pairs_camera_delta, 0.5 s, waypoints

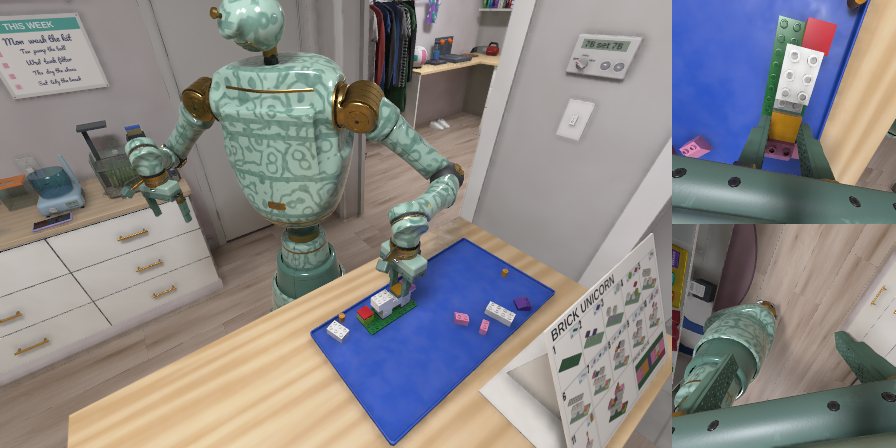R -521 -29 970, 4 79 62, -95 -17 27, 110. L 163 162 785, 3 81 59, -56 -48 68, 31. Base. Camera 686, -3 -80 -60

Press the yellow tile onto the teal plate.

R: position x=+0 y=+0 z=+0 | L: position x=+1 y=+8 z=+7 rotation rx=+0.1 ry=+0.0 rz=-0.1 grip=-31
